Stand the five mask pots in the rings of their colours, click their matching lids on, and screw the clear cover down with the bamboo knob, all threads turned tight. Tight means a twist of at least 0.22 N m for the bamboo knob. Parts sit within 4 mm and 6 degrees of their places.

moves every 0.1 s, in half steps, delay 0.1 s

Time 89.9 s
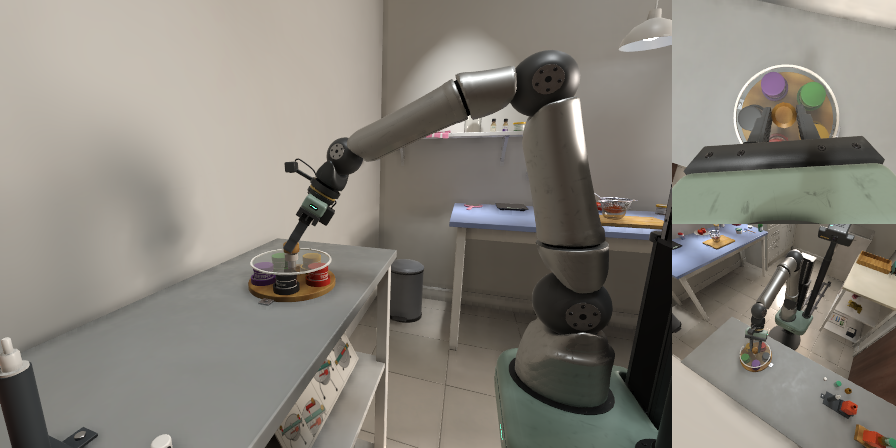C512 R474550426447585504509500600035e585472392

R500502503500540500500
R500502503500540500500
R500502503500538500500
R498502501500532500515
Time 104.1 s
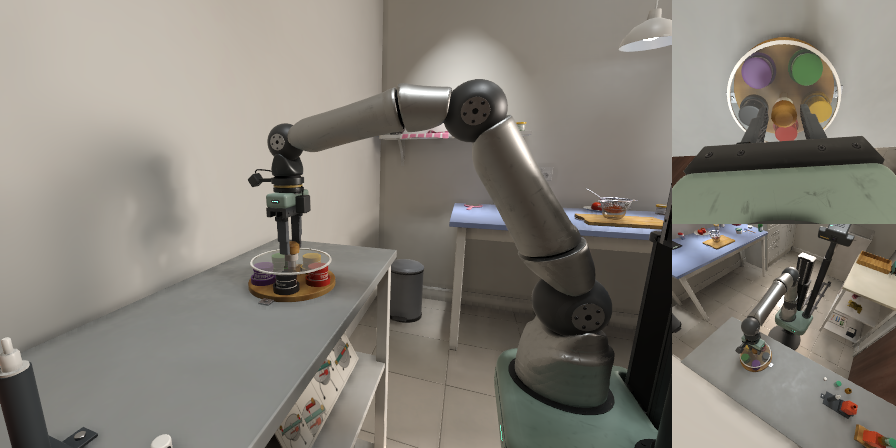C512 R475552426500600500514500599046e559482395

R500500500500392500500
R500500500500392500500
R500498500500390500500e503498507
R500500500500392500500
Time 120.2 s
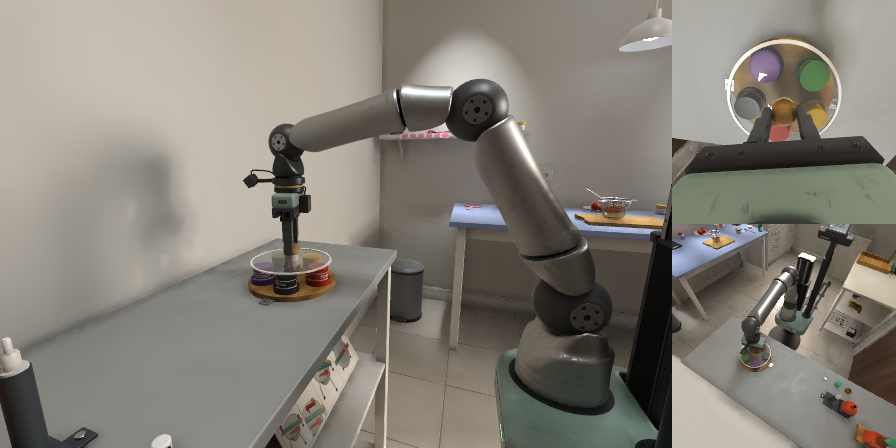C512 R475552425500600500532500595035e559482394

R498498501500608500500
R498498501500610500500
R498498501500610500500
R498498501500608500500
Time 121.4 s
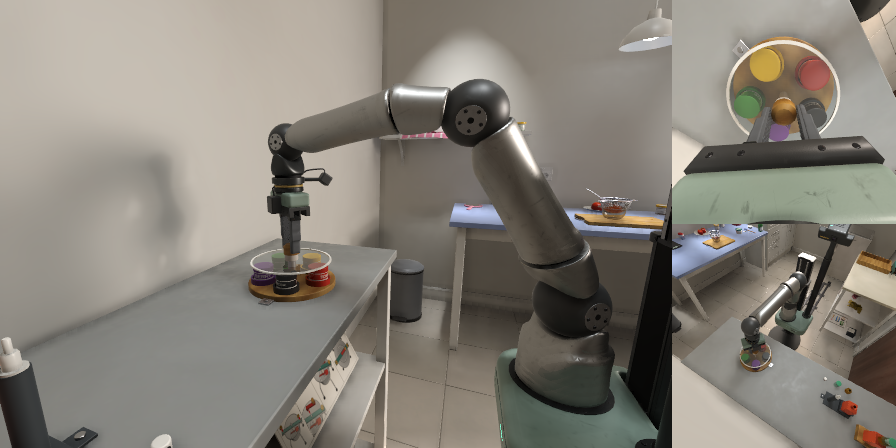C512 R475552425500600499539499408036e554485382

R501500502
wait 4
R501502502
hold
hold
R501502502502534499500
R501502502502562499500
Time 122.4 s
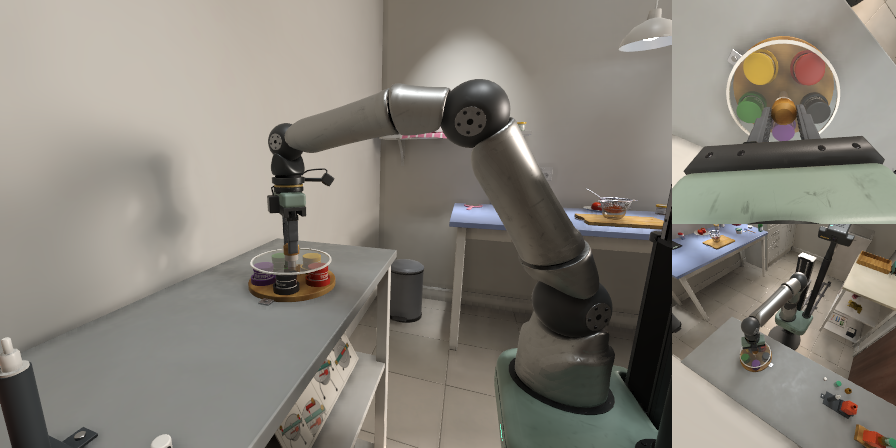C512 R475552425500600499532499405035e554485382

R498502501500546500500
hold
R498502501500504500500
hold
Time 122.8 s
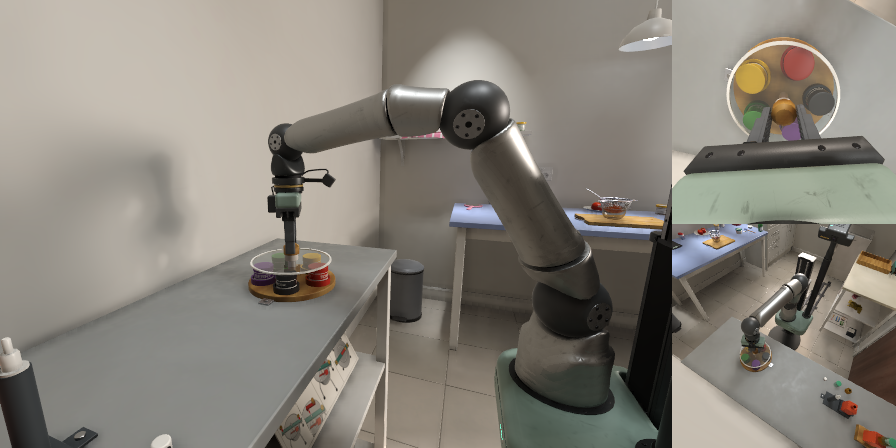C512 R475552425500600499505499400035e553485381

hold
R498502501501526502500
R498502501501552502500
R500502500500562500500
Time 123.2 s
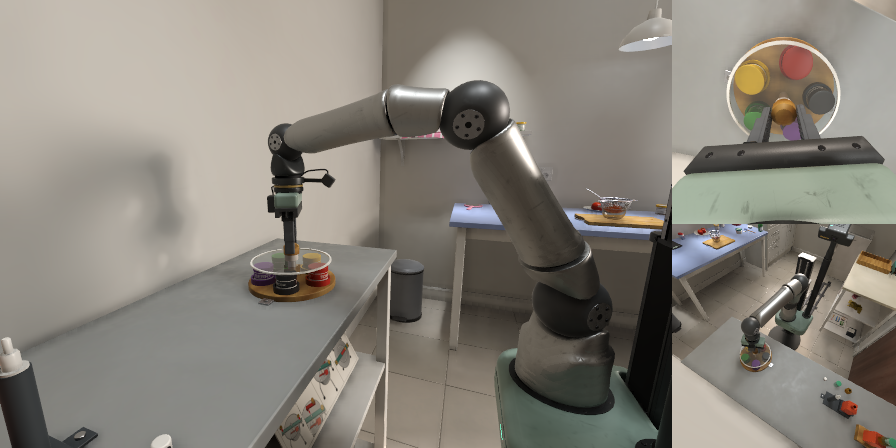C512 R475552425500600500492500400035e553486379

R500500500500558500500
R500500500500536500500
R500500500500514500500
hold
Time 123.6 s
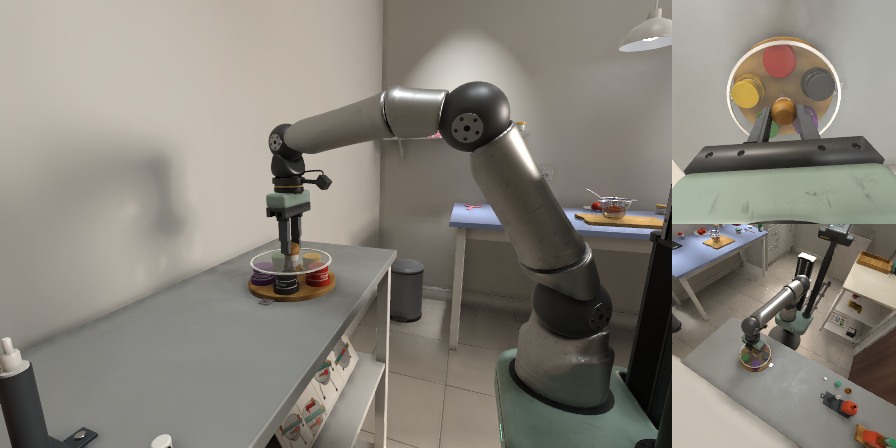C512 R475552425500600500460500408035e552486378

hold
R500500500500502500511
hold
hold
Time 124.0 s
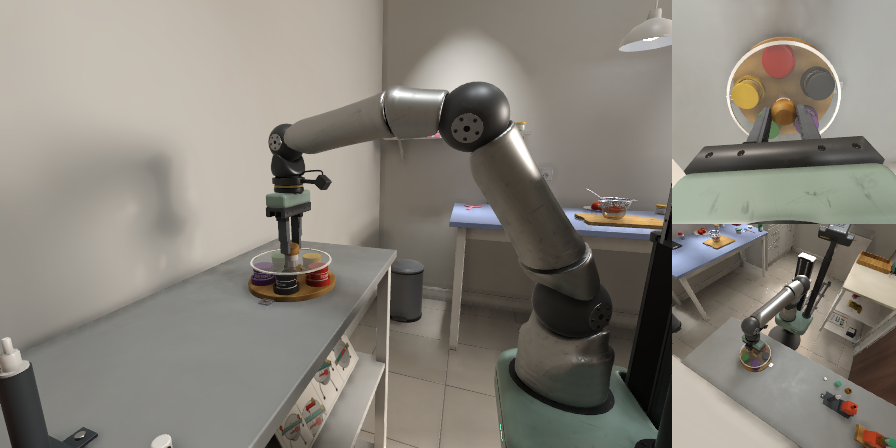C512 R475552426500600500459500409046e552486378

hold
R500500500500492500500
R500500500500456500500
R500500500500416500500
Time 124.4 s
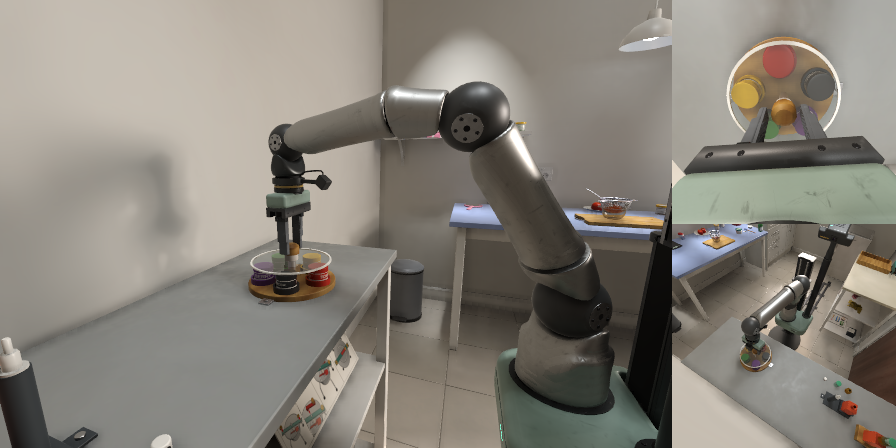C512 R475552425500600500473500404046e552486379

R498500501500398500500
R498500501500396500500
R500500500500396500500
R503500500500396500500
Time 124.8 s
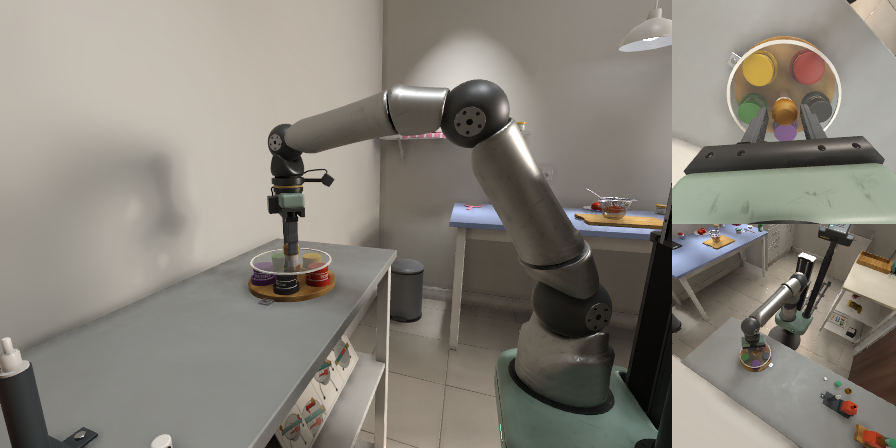C512 R475552426500600500549500413046e555484383

R500500500500396500500
R500500500500404500500
R500500500500440500500
hold
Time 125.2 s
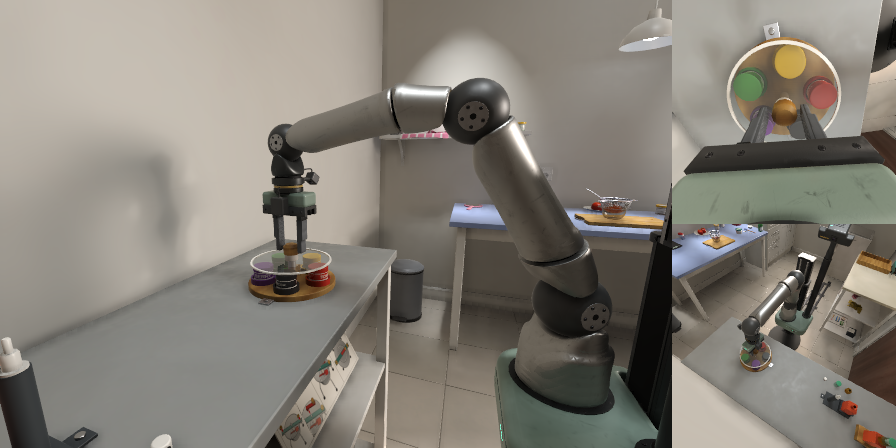C512 R475552426500600500592500461046e556483387

hold
R500500500500500500480
hold
hold
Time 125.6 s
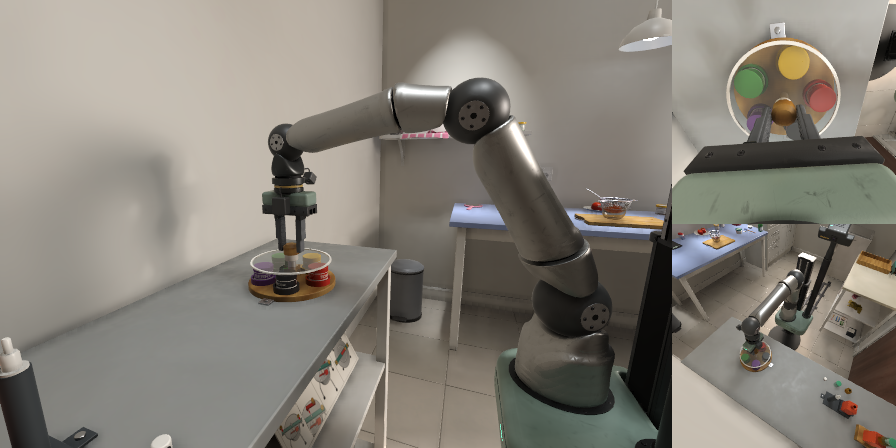C512 R475552426500600500593500462035e556483387

hold
R498500501500508500500
R498500501500546500500
R500500500500586500500
R497500497500604500500
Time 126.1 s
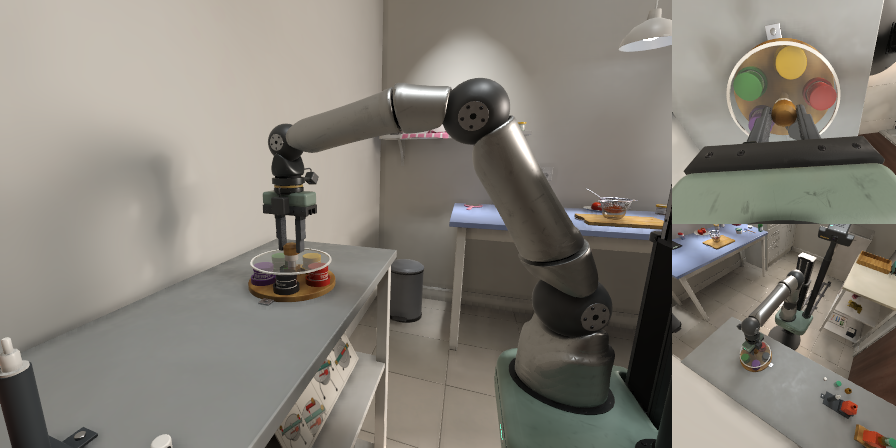C512 R476552426500600500582500442036e556483385

R496502498500600500500e487508477
R497502500500564500500
hold
hold
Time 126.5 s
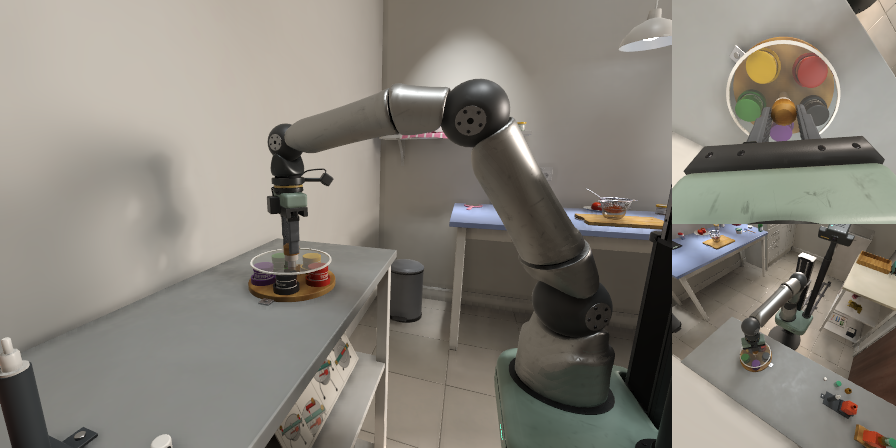C512 R475552425500600500539500408035e554484383

hold
R500500500500504500523
hold
R500500500
